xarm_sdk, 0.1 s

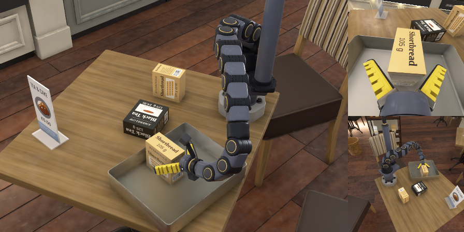R 231 337 829, 67 -64 -36, -69 -72 0, 88. Camera 194 1267 1776, 3 -76 -65, -100 -4 1
arm.set_servo_cartesian([231.3, 336.9, 828.8, -179.5, -68.7, -44.1])
arm.set_gripper_position(849)

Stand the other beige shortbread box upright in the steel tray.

arm.set_servo_cartesian([235.4, 335.1, 852.8, -179.2, -67.7, -44.4])
